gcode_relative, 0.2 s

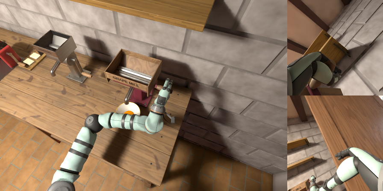R 342 -108 414, 23 97 -5, 89 -19 42, 81, tips 13 -10 103, 18 89 104, 3 90 105. L 694 439 330, 70 72 -4, -3 -2 -100, 0, tips 11 -32 102, 18 -41 105, 4 -42 103. Camera 420 69 908, 20 51 -84, 92 -39 -2

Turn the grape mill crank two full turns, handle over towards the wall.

T1 G91 G1 X-0.3 Y-0.7 Z0.0
T2 G91 G1 X18.8 Y18.3 Z9.6 A0.5 B-0.3 C0.5 S30.7
T2 M100 (thumb) 1.5 19.8 1.9
T2 M100 (index) 0.0 -14.0 1.3
T2 M100 (middle) 0.0 -11.8 2.0
